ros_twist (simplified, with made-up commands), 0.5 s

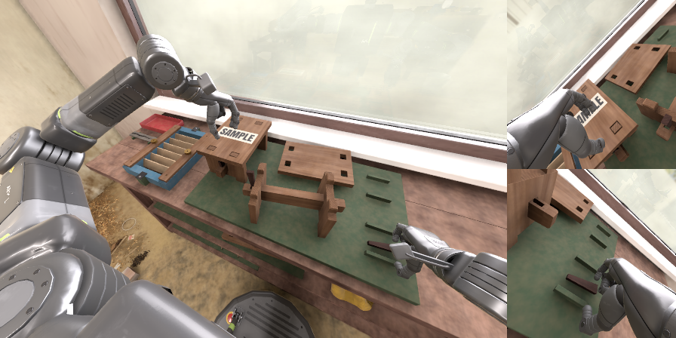R 392 -214 42, 0 3 -100, 100 2 0, 33, tips 15 14 108, 15 81 110, 6 43 74, -10 40 66, -22 40 59. L 468 307 242, -1 -3 -100, -97 23 1, 52, tips 15 -13 124, 23 -80 126, 6 -80 125, -10 -40 66, -22 -39 59. Base. Camera 123 37 526, 60 32 -73, 43 -90 -5

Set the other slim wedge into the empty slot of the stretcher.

right_twist: {linear: {x: 0.041, y: -0.050, z: 0.008}, angular: {x: 0.44, y: 0.02, z: 0.00}}
right_gripper: {position: 0.032}
right_thumb: {thumb_x: 0.000, thumb_y: 0.000, thumb_z: 0.000}
right_index: {index_x: 0.000, index_y: -0.002, index_z: -0.002}
right_middle: {middle_x: 0.000, middle_y: 0.000, middle_z: 0.000}
right_ring: {ring_x: 0.000, ring_y: 0.000, ring_z: 0.000}
right_little: {little_x: 0.000, little_y: 0.000, little_z: 0.000}
left_twist: {linear: {x: -0.001, y: -0.001, z: 0.001}, angular: {x: 0.00, y: 0.00, z: 0.00}}
left_gripper: {position: 0.053}
left_thumb: {thumb_x: 0.000, thumb_y: 0.000, thumb_z: 0.000}
left_index: {index_x: 0.000, index_y: 0.000, index_z: 0.000}
left_middle: {middle_x: 0.000, middle_y: 0.000, middle_z: 0.000}
left_ring: {ring_x: 0.000, ring_y: 0.000, ring_z: 0.000}
left_little: {little_x: 0.000, little_y: 0.000, little_z: 0.000}
cmd_vel: {linear: {x: 0.000, y: 0.000}, angular: {z: 0.000}}
